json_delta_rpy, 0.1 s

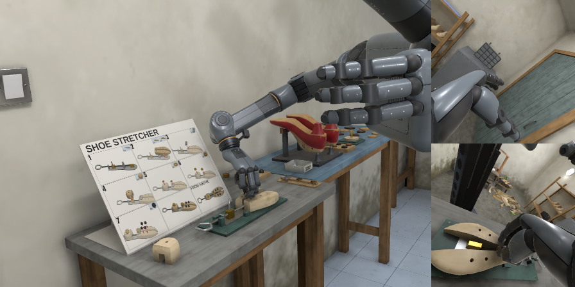R 431 -235 62, 0 1 -100, -47 88 1, 7, tips 18 38 121, 25 62 123, 6 61 123, -13 40 64. L 375 424 429, 88 -48 -5, -48 -88 1, 96, tips 17 13 122, 29 -106 123, 6 -107 125, -18 -107 121. Base. Camera 532 894 465, -1 -98 -22, -100 3 -6

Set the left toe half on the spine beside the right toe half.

{"right": {"position": {"x": -1.5, "y": -1.7, "z": 3.1}, "rotation": {"roll": 0.0, "pitch": 0.0, "yaw": 1.4}, "grip": 0.28, "thumb": {"thumb_x": -0.4, "thumb_y": -7.7, "thumb_z": 0.8}, "index": {"index_x": 0.4, "index_y": 5.5, "index_z": 0.4}, "middle": {"middle_x": 0.0, "middle_y": 5.2, "middle_z": 0.3}}}
